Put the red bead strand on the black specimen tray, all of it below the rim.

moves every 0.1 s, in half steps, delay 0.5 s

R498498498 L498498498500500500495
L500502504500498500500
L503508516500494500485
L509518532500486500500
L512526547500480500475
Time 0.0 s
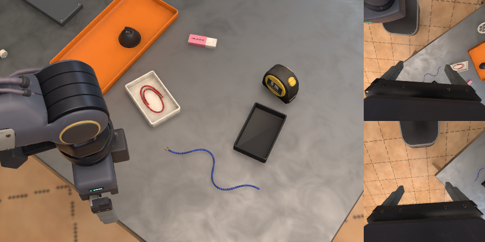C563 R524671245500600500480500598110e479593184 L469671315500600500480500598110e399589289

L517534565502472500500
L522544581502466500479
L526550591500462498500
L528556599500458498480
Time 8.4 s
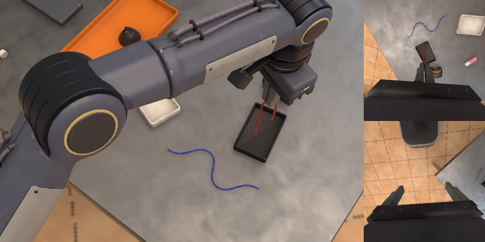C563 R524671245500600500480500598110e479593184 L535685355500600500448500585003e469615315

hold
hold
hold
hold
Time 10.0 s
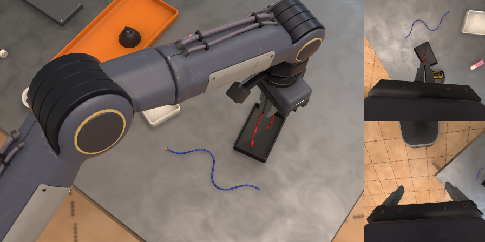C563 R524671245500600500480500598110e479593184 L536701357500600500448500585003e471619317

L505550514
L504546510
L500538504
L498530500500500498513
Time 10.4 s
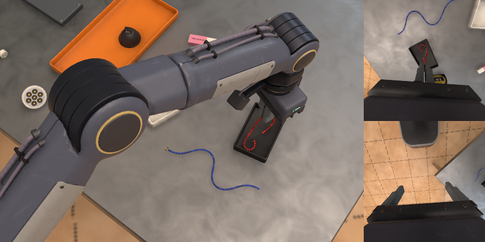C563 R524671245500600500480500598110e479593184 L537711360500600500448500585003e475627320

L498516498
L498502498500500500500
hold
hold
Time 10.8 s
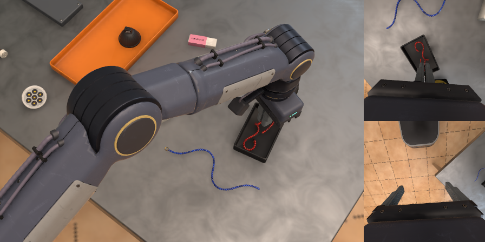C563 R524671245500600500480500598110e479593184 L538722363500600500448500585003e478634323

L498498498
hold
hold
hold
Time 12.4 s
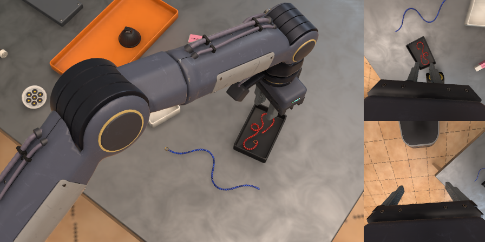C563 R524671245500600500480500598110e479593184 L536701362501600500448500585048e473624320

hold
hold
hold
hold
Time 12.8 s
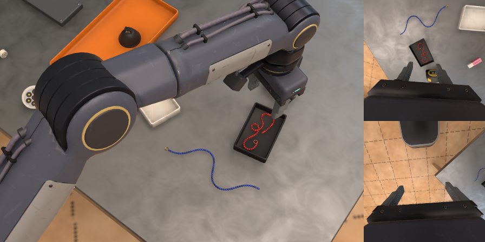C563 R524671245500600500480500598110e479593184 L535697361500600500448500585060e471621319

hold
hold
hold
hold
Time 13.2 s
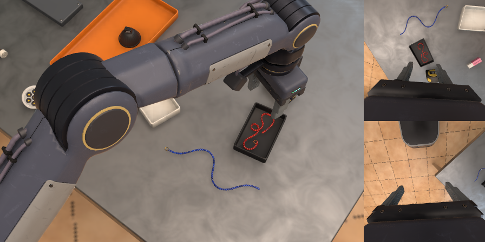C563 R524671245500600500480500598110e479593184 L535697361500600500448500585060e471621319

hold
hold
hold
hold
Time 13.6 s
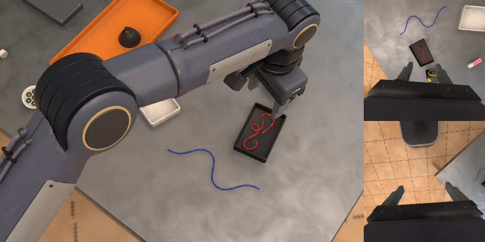C563 R524671245500600500480500598110e479593184 L535697361500600500448500585060e471621319

hold
hold
hold
hold
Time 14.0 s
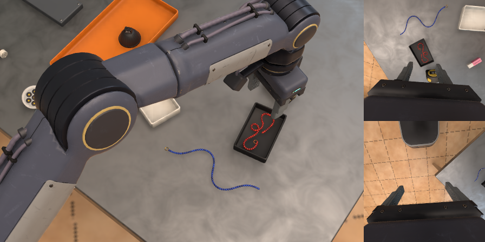C563 R524671245500600500480500598110e479593184 L535697361500600500448500585060e471621319

hold
hold
hold
hold
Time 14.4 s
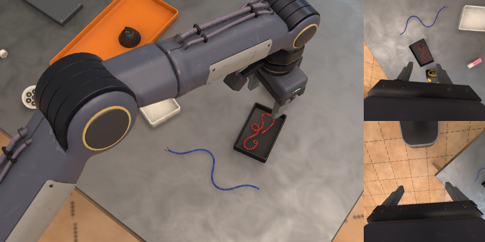C563 R524671245500600500480500598110e479593184 L535697361500600500448500585060e471621319

done
